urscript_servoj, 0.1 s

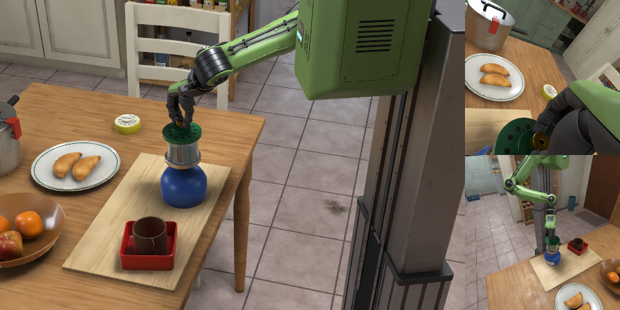R joints -31 48 119 -77 90, 308 -428 248, 2 -3 -100, 49 -87 4, 18, tips 14 31 124, 24 63 125, 6 64 124, -10 43 55. Torso joints 939. Base. Camera 395 953 1086, -13 -82 -56, -99 15 1
servoj([-0.5487, 0.8328, 2.0810, -1.3433, 1.5787])
rq_move(207)
set_thumb([0.014, 0.031, 0.124])
set_index([0.024, 0.063, 0.125])
set_middle([0.006, 0.064, 0.124])
set_ring([-0.010, 0.043, 0.055])
set_torso([0.939])
set_base([0.000, 0.000, 0.0000])

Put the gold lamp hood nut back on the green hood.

servoj([-0.5403, 0.8252, 2.0806, -1.3570, 1.5730])
rq_move(247)
set_thumb([0.015, 0.041, 0.121])
set_index([0.022, 0.054, 0.122])
set_middle([0.006, 0.058, 0.123])
set_ring([-0.010, 0.043, 0.056])
set_base([0.000, 0.000, 0.0005])
